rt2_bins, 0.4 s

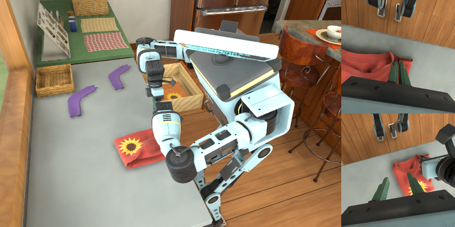R 339 -127 935, 0 25 -97, 0 97 25, 49. L 344 30 827, -1 18 -98, 1 98 18, 5. Base. Camera 631 786 1741, -28 -70 -65, -94 33 5

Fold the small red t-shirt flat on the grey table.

0 128 128 128 128 128 128 142 128 129 130 123 127 128 239 128 128 128
